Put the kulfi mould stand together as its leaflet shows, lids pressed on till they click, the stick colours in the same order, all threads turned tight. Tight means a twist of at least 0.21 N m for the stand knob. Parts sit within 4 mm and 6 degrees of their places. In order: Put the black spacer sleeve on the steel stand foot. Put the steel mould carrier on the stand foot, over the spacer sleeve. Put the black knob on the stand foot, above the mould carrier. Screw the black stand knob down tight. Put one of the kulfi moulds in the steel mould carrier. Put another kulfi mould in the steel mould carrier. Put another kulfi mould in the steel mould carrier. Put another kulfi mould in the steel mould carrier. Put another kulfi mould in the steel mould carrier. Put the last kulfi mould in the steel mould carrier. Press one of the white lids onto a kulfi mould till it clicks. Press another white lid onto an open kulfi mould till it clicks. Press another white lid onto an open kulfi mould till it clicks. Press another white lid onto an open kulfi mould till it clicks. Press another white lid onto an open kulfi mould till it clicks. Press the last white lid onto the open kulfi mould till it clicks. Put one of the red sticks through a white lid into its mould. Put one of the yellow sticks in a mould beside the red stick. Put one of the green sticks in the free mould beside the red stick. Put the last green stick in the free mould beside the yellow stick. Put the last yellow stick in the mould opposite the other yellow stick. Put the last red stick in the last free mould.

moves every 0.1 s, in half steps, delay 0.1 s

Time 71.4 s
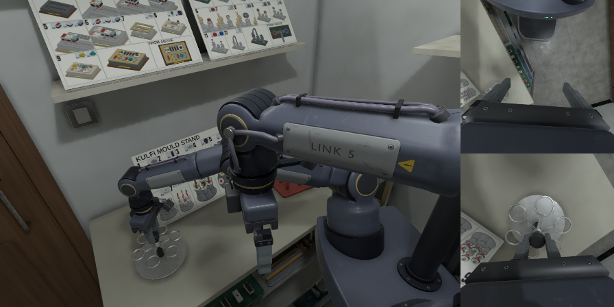C531 R425656388500600500475500403030e500577378 L504590325500600500510500401110e567528277

R500498502500618500500e500512484
R500498502500618502500
R500498502500614502500
R500498502500592500500
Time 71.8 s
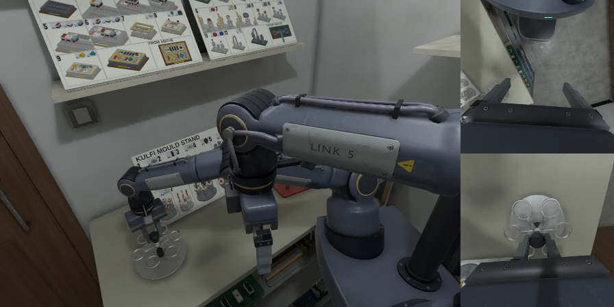C531 R424656388500600500412500453030e500578375 L504590324500600500510500401110e567528277

R500498502500564502500
R500498502500548502500
R500498502500544500500
R502498501500544502500
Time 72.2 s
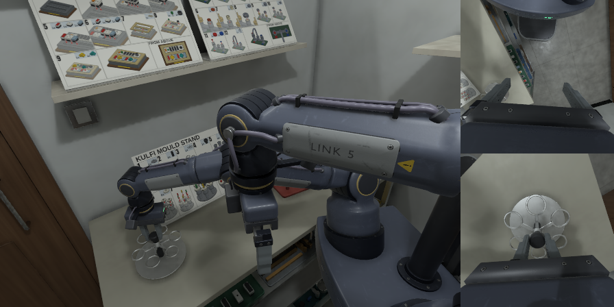C531 R424656388500600500400500497030e500579374 L504590325500600500510500401110e567528277

R502498501500544502500
R502498501500544500500
R502498501500544502500
R502498501500538502500
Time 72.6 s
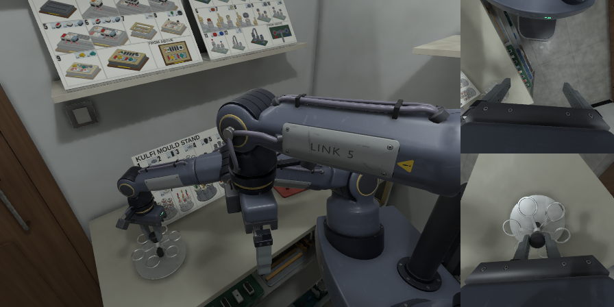C531 R424656388500600500404500527030e499580373 L504590325500600500510500401110e567528277

R502498501500528500500
R502498501500516500500
hold
hold
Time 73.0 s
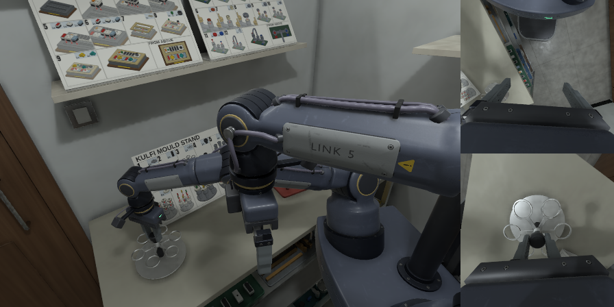C531 R424656388500600500409500542030e499580373 L504590325500600500510500401110e567528277

R502496501500502500514
hold
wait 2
R502496500500502500500
R502494500500502500512
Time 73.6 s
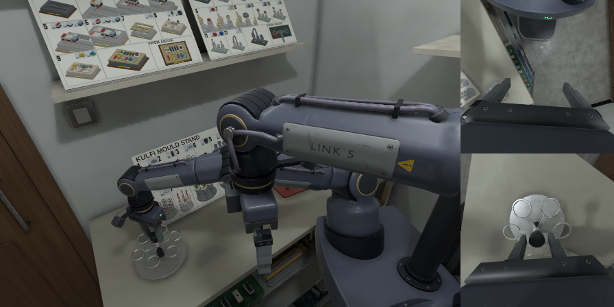C531 R424656388500600500409500542044e499580373 L504590325500600500510500401110e567528277

R504480499e502500493
R510460506
R535444526502498500500
R565442556504496499500
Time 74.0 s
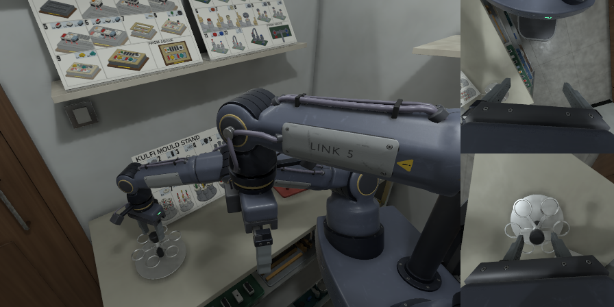C531 R425652388500600500410500543056e500578372 L504590325500600500510500401110e567528277

R591460579506494499500
R602482590506494499500
R608498597507494496500
R607502600507496496500
